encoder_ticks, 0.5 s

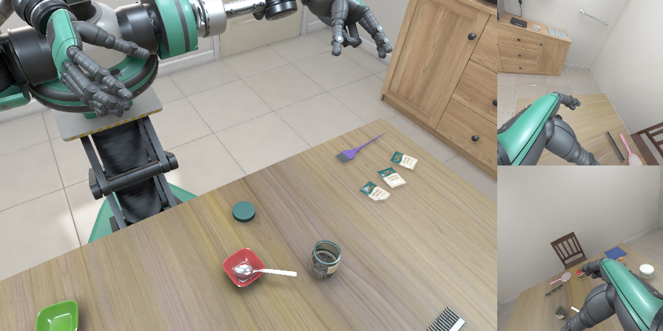R joints 109 34 -53 129 56 -99 136, 455 15 449, 44 73 -51, 85 -53 -2, 96, tips 15 -12 123, 21 106 124, 4 106 125, -13 107 122, -28 104 102. L joints 43 88 6 123 59 -92 132, 512 425 403, 81 -20 -55, -11 -97 20, 96, tips 15 12 123, 23 -106 124, 6 -106 125, -10 -39 67, -21 -39 60. Torso joints 173. Camera 948 -73 737, -60 35 -72, 50 86 0
3286,2431,1443,3515,2682,924,3596,96,15,-12,123,21,106,124,4,106,125,-13,107,122,-28,104,102,2533,3047,2119,3445,2718,997,3548,96,15,12,123,23,-106,124,6,-106,125,-10,-39,67,-21,-39,60,173

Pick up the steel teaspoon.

3288,2431,1445,3515,2684,923,3596,96,15,-12,123,21,106,124,4,106,125,-13,107,122,-28,104,102,2644,2774,1877,3321,2681,1000,3762,96,15,12,123,23,-106,124,5,-106,125,-10,-40,67,-21,-39,60,172
